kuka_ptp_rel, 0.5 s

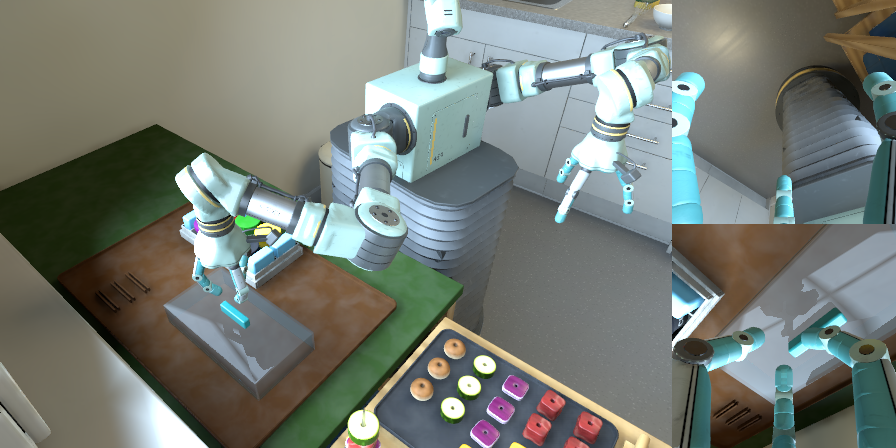R joints 94 38 66 100 25 144 47, 137 -652 881, -1 1 -100, 44 -90 -1, 38, tips 0 -28 146, 23 13 146, -23 13 146. L joints 115 11 -89 89 -106 119 -51, 452 -11 946, 0 0 -100, 0 -100 0, 142, tips 0 82 147, 71 -41 147, -71 -41 147. Torso joints 162. Base. Camera 756 -896 1547, -60 48 -63, 64 77 -2

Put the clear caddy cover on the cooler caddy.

R: PTP_REL {A1 0.62, A2 -0.68, A3 1.60, A4 -2.74, A5 4.16, A6 -3.85, A7 15.42}
R: GRIP(38.0)
R: SET_thumb({thumb_x 0.0, thumb_y 1.8, thumb_z 0.3})
R: SET_index({index_x 0.5, index_y 0.3, index_z 0.9})
R: SET_middle({middle_x -2.0, middle_y 0.8, middle_z 0.9})
L: PTP_REL {A1 -0.15, A2 0.06, A3 0.02, A4 0.21, A5 -0.07, A6 -0.12, A7 0.20}
SET_torso({t1 1.4})
